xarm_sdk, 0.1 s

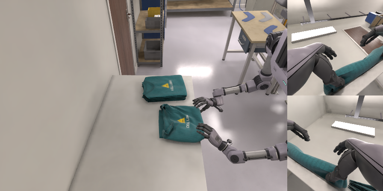R 444 -100 858, 80 52 -31, 26 17 95, 76, tips 15 2 124, 25 92 125, 5 92 125, -15 92 122, -38 92 108. L 442 89 859, 80 -52 -31, -26 17 -95, 76, tips 15 -1 124, 25 -92 126, 5 -92 125, -15 -93 122, -38 -92 108. Base. Camera 665 865 1868, 12 -73 -67, -99 -11 -6
right.set_servo_cartesian([444.4, -100.5, 857.6, 108.1, -0.3, 123.1])
right.set_gripper_position(671)
right.move_thumb(14.6, 1.5, 124.5)
right.move_index(24.6, 92.2, 125.4)
right.move_middle(5.0, 92.4, 125.4)
right.move_ring(-14.8, 92.1, 121.7)
right.move_little(-37.5, 92.0, 108.0)
left.set_servo_cartesian([441.7, 89.2, 858.8, -108.2, 0.4, -123.0])
left.set_gripper_position(671)
left.move_thumb(14.9, -1.4, 124.4)
left.move_index(24.6, -92.4, 125.7)
left.move_middle(5.0, -92.0, 125.5)
left.move_ring(-14.9, -92.5, 121.7)
left.move_little(-37.5, -92.1, 108.0)
base.move(0.0, 0.0, 0.0)

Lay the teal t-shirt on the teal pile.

right.set_servo_cartesian([449.4, -100.7, 857.6, 108.1, -0.3, 123.1])
right.set_gripper_position(674)
right.move_thumb(14.6, 1.3, 124.5)
right.move_index(24.4, 92.3, 125.4)
right.move_middle(5.0, 92.6, 125.5)
right.move_ring(-14.6, 92.3, 121.7)
right.move_little(-37.9, 92.1, 108.1)
left.set_servo_cartesian([445.3, 89.2, 858.8, -108.2, 0.3, -123.0])
left.set_gripper_position(673)
left.move_thumb(14.9, -1.2, 124.4)
left.move_index(24.3, -92.6, 125.6)
left.move_middle(5.0, -92.2, 125.5)
left.move_ring(-14.6, -92.7, 121.7)
left.move_little(-37.9, -92.1, 108.0)
